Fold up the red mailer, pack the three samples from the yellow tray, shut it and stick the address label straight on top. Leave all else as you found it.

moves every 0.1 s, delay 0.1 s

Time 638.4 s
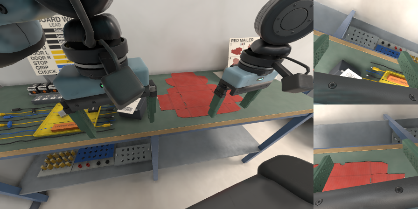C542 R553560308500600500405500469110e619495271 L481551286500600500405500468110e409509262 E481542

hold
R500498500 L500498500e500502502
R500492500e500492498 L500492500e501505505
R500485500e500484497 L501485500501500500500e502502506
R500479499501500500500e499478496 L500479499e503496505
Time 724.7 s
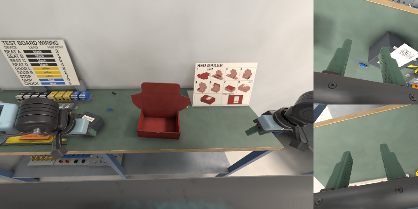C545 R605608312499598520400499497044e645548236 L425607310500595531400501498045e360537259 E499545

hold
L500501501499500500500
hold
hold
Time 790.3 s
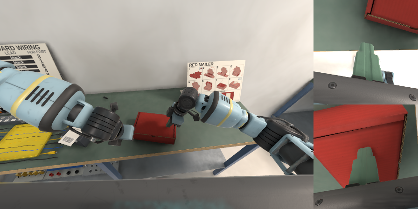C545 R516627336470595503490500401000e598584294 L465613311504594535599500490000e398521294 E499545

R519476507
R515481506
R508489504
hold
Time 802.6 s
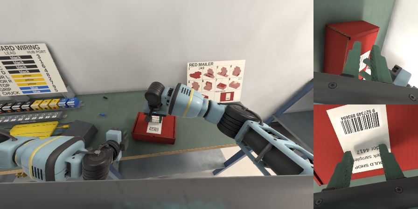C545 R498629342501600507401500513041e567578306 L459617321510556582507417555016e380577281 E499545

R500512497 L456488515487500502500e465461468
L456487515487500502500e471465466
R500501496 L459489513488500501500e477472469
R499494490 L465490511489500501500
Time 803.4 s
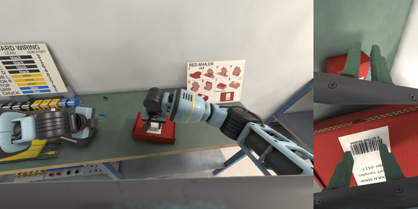C545 R496629332501600507401500513041e569580305 L431609330508577564509436576016e360553260 E499545

R499511498
R500506500
hold
hold
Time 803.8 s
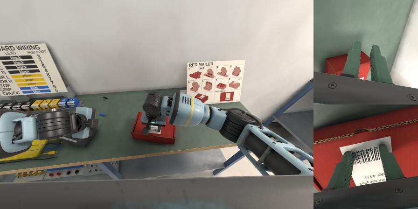C545 R496632331501600507401500513041e569582304 L431609330508577564509436576016e360553260 E499545

hold
hold
R500490500500500501538 L500500500500500500540
R503475499 L500500500500500500540
R514467495 L500499501500500500540
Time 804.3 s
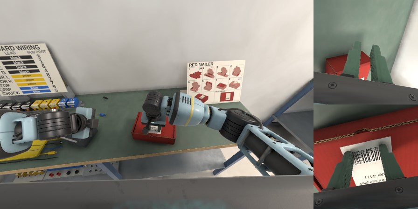C545 R496630331502600507401501513042e569582304 L431610329508577564509436576017e360553260 E499545

R527473488 L500500500500500500540
R536480484e538485498 L501500500500500500534
R541484482e543480496
R542486482e543485492 L500500500
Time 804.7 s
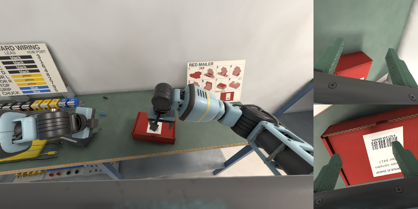C545 R506618326501600508401500513080e580576304 L431609329508577564509436576075e360553260 E499545

R542487481e541491487
R542486481
R543486481
R543488481
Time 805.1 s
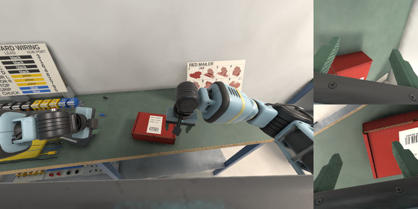C545 R525612318500600508401499513080e599571299 L431609330508576564509436576080e360553260 E499545

R542487482
R541486482
R541486482
R536488484
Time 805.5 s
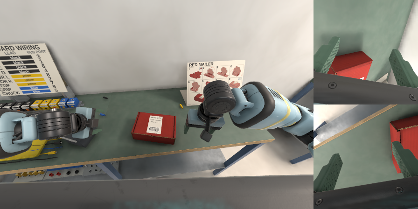C545 R543606310500600508401499513080e617567288 L431609330508577564509436576080e360553260 E499545

R529491488
R516496493499500499500
R504499498
hold
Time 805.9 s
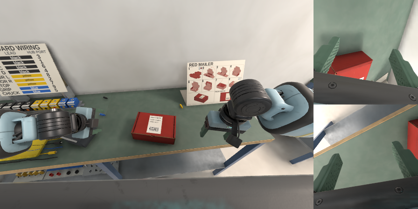C545 R555602305500600507401499514080e627563278 L431609330508577564509436576080e360553260 E499545

hold
hold
hold
hold
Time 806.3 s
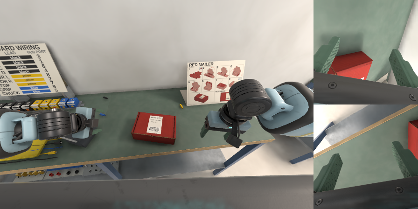C545 R555602305501600507401500513080e627563278 L431609330508577564509436576080e360553260 E499545

hold
hold
hold
hold
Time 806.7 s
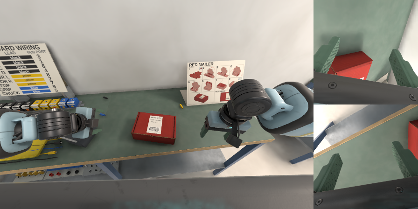C545 R555602305501600507401500513080e627563278 L431609330508577564509436576080e360553260 E499545

hold
hold
hold
hold
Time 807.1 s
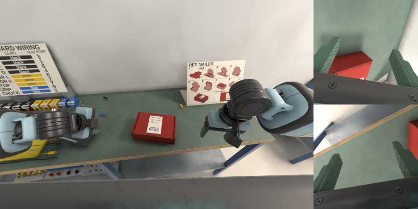C545 R555602305501600507401500513080e627563278 L431609330508577564509436576080e360553260 E499545

done
